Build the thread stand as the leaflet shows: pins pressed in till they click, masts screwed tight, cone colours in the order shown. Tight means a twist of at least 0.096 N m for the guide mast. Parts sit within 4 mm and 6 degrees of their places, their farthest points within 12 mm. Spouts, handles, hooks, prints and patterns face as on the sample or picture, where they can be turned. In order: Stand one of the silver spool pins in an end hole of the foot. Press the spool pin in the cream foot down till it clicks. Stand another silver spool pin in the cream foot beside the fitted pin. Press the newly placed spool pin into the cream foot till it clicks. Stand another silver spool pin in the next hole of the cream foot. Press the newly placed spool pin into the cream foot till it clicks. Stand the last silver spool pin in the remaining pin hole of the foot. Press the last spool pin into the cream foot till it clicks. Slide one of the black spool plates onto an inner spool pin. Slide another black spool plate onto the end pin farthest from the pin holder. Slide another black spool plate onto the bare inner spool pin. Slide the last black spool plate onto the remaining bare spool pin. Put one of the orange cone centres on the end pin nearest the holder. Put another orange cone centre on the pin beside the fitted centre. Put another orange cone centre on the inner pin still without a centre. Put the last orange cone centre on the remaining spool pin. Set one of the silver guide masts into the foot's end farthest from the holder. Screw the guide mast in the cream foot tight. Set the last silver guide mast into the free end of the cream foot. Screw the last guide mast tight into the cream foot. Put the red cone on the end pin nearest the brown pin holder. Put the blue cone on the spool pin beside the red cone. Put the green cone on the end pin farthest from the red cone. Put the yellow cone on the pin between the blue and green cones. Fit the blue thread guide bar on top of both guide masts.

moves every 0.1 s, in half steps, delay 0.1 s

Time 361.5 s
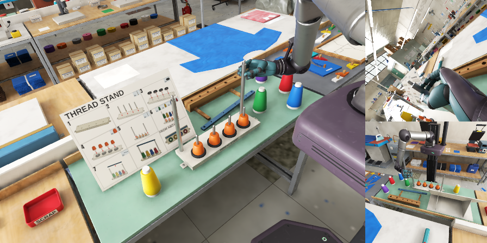C540 R547618453424500435435501576010t515534624i526558626m507559625r490540561l479539555e588541433

hold
Rr500501498l500501498
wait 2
Rr500501499l500501499
R502496498
hold
Ri494482493r499501499l500501499
hold
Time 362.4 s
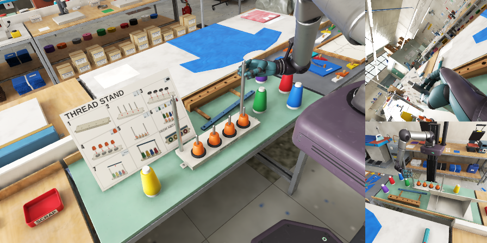C540 R547618453424500435435501576010t515534624i526558626m507559625r490541557l478541551e588541433

hold
R504500496502512500500
R504500494502526500500
R506500492500544500500
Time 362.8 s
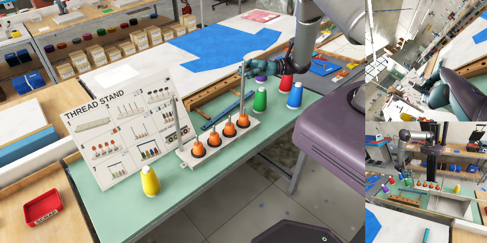C540 R547617453422500437437500578010t514534624i522558626m507559625r490542556l478542551e588541433

R507500490500554500500
R507500488500560500500
R507500488500562498500
R505500488500562498500i499480491m498484491r500501500
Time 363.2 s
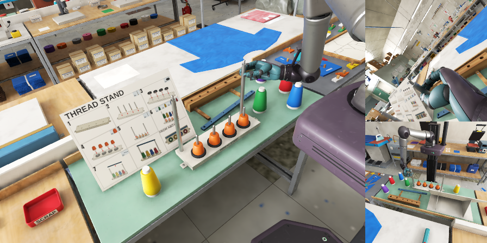C540 R547617452406500465465500594010t514535624i522559626m507560626r490542556l478542551e591536432

R503498488500560500500
R503498490500554500500
R501498490500544500500
R500498494500528500500
